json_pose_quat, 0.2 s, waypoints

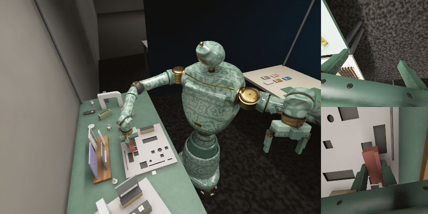R 577 -236 97, -2 0 -100, 91 -42 -2, 29. L 314 453 367, 20 16 -97, -60 80 1, 110. Base. Camera 910 368 908, -57 -55 -62, -67 74 -5
{"right": {"position": [0.577, -0.236, 0.097], "rotation": [0.006, -0.843, -0.538, 0.007], "gripper": 0.029}, "left": {"position": [0.314, 0.453, 0.367], "rotation": [0.122, -0.313, 0.941, 0.044], "gripper": 0.110}, "base": [0.000, 0.000, 0.000]}

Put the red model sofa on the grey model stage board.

{"right": {"position": [0.610, -0.217, 0.076], "rotation": [0.001, -0.848, -0.531, 0.001], "gripper": 0.000}, "left": {"position": [0.313, 0.453, 0.366], "rotation": [0.125, -0.307, 0.943, 0.041]}}
